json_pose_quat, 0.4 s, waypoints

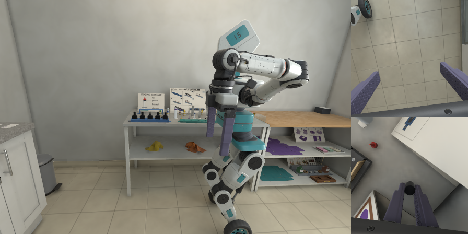R -41 -787 43, 0 -1 -100, 49 -87 0, 19. L 386 600 245, 0 0 -100, 0 100 0, 128. Base. Camera 579 1082 469, -11 -96 -28, -99 10 4
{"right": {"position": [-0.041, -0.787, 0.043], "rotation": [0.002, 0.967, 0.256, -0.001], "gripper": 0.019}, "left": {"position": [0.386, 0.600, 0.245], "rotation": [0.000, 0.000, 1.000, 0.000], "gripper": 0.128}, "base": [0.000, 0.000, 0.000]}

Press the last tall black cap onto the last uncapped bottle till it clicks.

{"right": {"position": [-0.038, -0.784, 0.188], "rotation": [0.001, 0.967, 0.256, -0.001], "gripper": 0.000}, "left": {"position": [0.386, 0.600, 0.244]}}
